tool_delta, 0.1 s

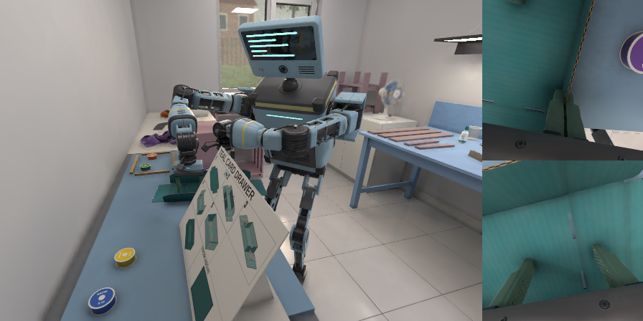R -209 484 861, 0 100 0, -99 0 -12, 80. L -73 460 957, -1 100 0, -12 0 99, 1. Base. Camera 509, 0 38 92, 100 -1 0

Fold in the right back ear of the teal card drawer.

R499501515501499500501 L501499501499499500515 B500500500
